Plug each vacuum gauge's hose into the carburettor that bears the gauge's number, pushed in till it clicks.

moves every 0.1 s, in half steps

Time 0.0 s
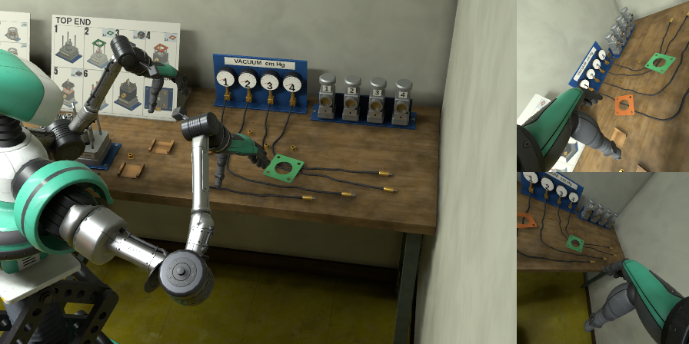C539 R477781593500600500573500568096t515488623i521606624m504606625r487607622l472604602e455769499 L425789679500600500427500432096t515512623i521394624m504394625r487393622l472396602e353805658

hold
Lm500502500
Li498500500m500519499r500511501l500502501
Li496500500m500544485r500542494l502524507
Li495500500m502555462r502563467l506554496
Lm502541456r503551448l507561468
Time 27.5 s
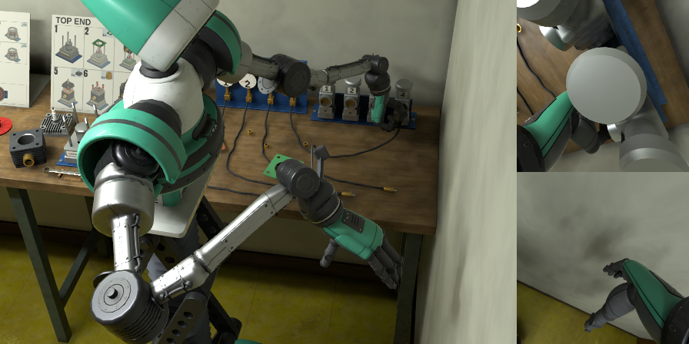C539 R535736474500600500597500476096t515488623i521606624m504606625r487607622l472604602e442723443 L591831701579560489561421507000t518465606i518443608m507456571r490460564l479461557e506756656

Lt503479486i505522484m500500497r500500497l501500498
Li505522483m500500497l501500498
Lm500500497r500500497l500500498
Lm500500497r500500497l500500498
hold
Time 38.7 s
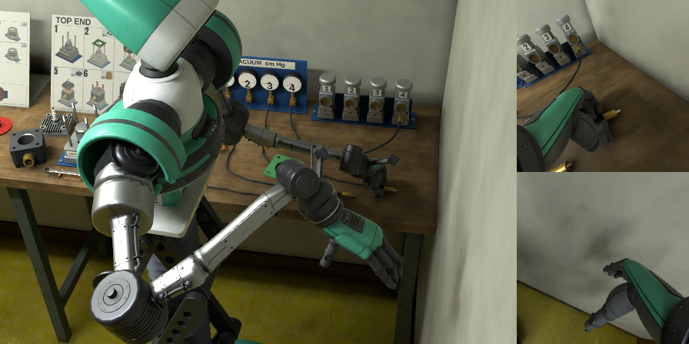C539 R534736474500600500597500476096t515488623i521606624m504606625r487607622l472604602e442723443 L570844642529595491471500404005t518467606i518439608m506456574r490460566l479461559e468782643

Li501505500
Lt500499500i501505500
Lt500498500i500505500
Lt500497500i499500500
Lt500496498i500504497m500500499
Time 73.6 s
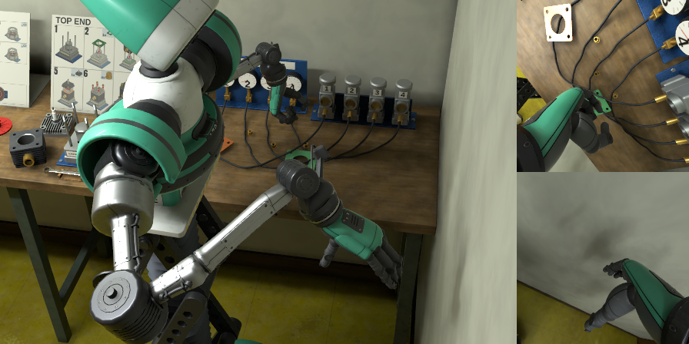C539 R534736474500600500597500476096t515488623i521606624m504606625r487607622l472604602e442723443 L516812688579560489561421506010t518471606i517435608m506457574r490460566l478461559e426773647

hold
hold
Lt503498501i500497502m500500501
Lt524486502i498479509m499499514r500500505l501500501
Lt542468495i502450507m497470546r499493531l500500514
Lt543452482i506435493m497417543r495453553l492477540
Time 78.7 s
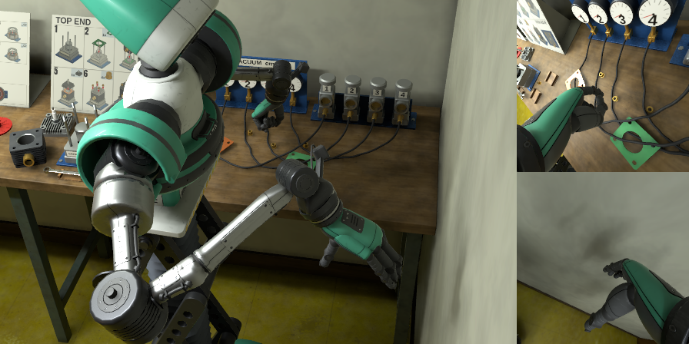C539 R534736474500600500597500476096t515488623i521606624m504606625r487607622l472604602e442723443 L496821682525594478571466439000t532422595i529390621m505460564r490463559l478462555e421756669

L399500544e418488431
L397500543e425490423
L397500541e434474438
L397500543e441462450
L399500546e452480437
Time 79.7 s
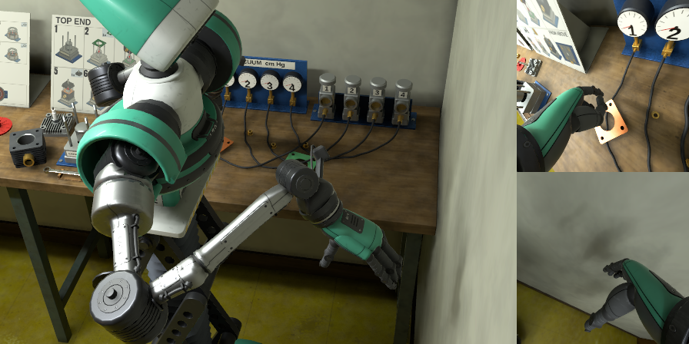C539 R534736474500600500597500476096t515488623i521606624m504606625r487607622l472604602e442723443 L454827700525594478571467438000t532422595i529390621m505460564r490463559l478462555e398750641

L494538504
L500526500
L502512500
L500502500
hold
hold
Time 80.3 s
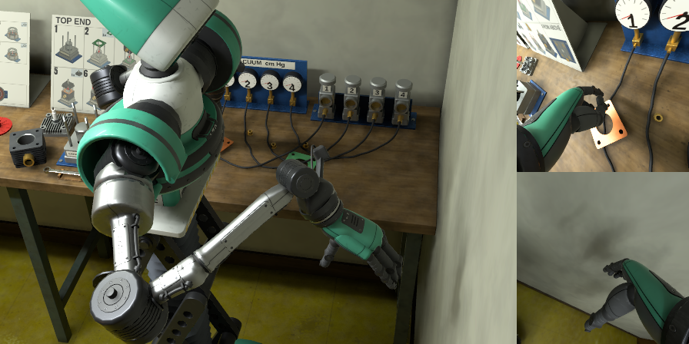C539 R534736474500600500597500476096t515488623i521606624m504606625r487607622l472604602e442723443 L453831700525594478571467438000t532422595i529390621m505460564r490463559l478462555e399752641

L500502500
L500508500498498498500
L502510500
L502510502
L500510502
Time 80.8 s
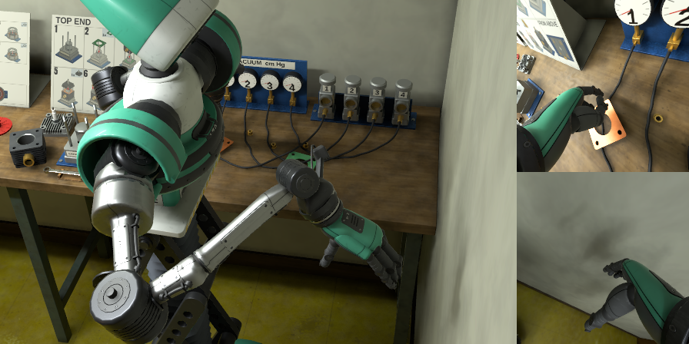C539 R534736474500600500597500476096t515488623i521606624m504606625r487607622l472604602e442723443 L454833700526594478571466439000t532422595i529390621m505460564r490463559l478462555e399752641

L500510500
L500508500
L500508500
L500510500
L502506496
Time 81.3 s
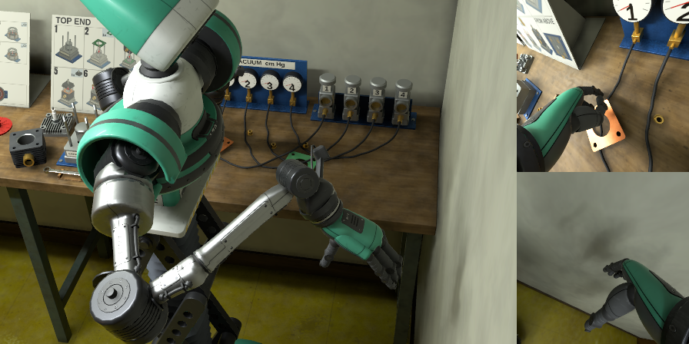C539 R534736474500600500597500476096t515488623i521606624m504606625r487607622l472604602e442723443 L454835700525594478571467439000t532422595i528390621m505460564r490463559l478462555e400753641

L500500500
hold
Li500501501
hold
hold
hold
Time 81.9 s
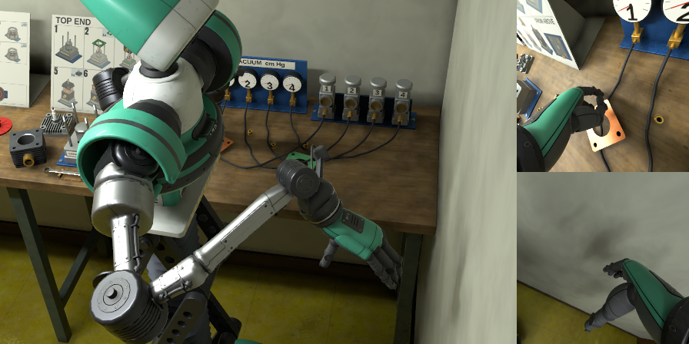C539 R534736474500600500597500476096t515488623i521606624m504606625r487607622l472604602e442723443 L454835700525594478571466439000t532422595i529390622m505460564r490463559l478462555e400753641

L508500493
L517500487
L521500483
L521500481i500500499
L519500483
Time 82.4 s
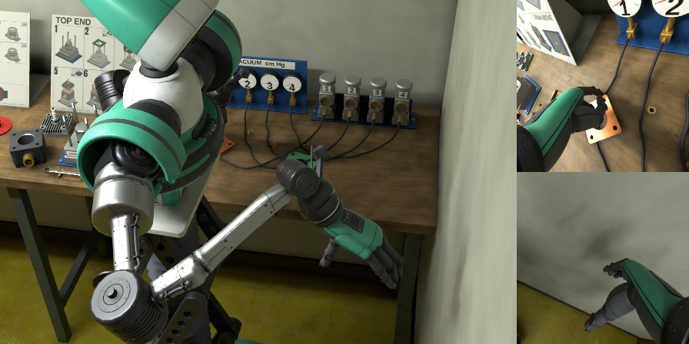C539 R534736474500600500597500476096t515488623i521606624m504606625r487607622l472604602e442723443 L458835697525594478571466439000t532422595i529390621m505460564r490463559l478462555e401755640

L515498487
L506488494
L500474500i500501501
L494454500e482472507
L492434493e471454510
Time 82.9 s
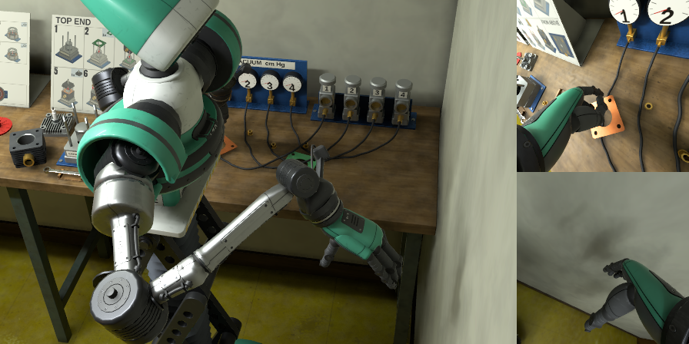C539 R534736474500600500597500476096t515488623i521606624m504606625r487607622l472604602e442723443 L458828695526594478571466439000t532422595i529390621m505460564r490463559l478462555e400753640

L493418480e468444506
L494410470e471458484
L492418463e480480465
L492436465e487494459
L495464478e494498474
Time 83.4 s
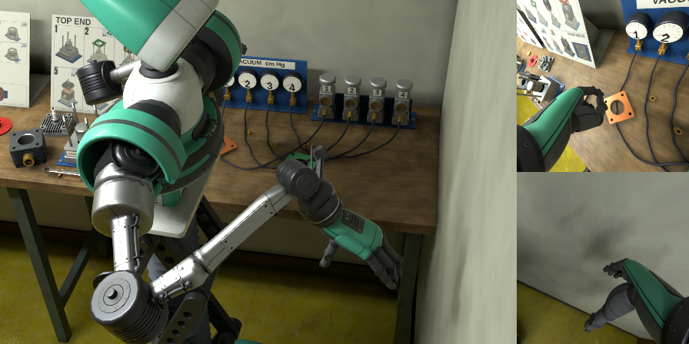C539 R534736474500600500597500476096t515488623i521606624m504606625r487607622l472604602e442723443 L457809688526594478572466439000t532422595i529390621m505460564r490463559l478462555e393744635

Le499500490
hold
hold
hold
hold
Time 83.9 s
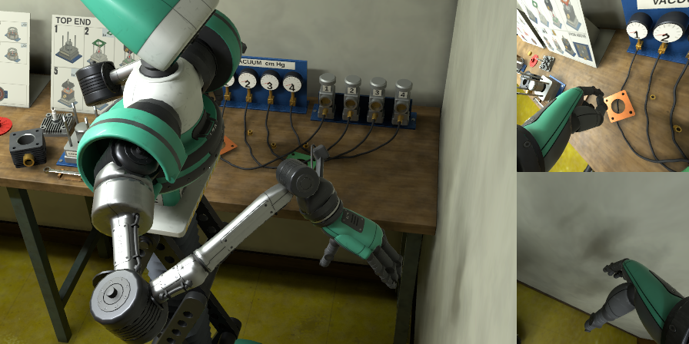C539 R534736474500600500597500476096t515488623i521606624m504606625r487607622l472604602e442723443 L457808688526594478571466439000t532422595i529390621m505460564r490463559l478462555e393744634

hold
L500498500
hold
hold
hold
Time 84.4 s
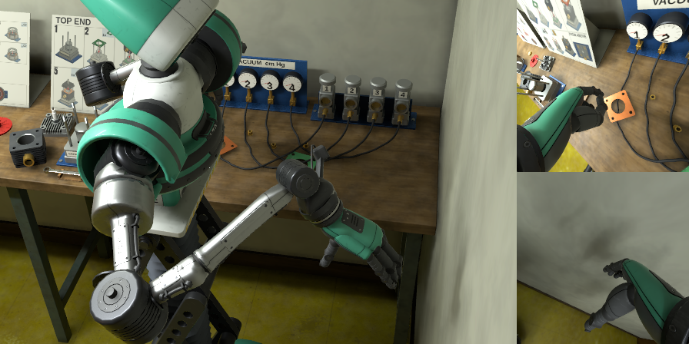C539 R534736474500600500597500476096t515488623i521606624m504606625r487607622l472604602e442723443 L457808688526594478571466439000t532422595i529390621m505460564r490463559l478462555e393744634

hold
hold
hold
hold
hold
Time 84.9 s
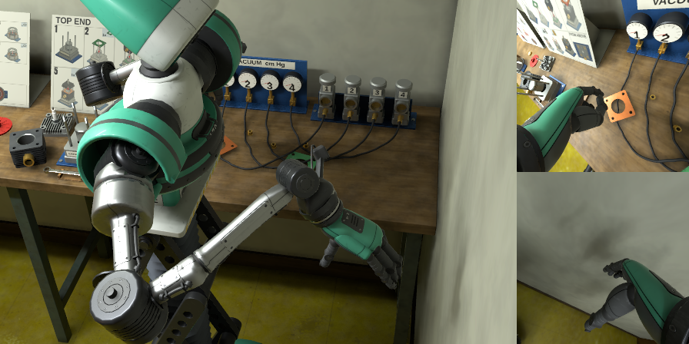C539 R534736474500600500597500476096t515488623i521606624m504606625r487607622l472604602e442723443 L457808688526594478571466439000t532422595i529390621m505460564r490463559l478462555e393744634

done
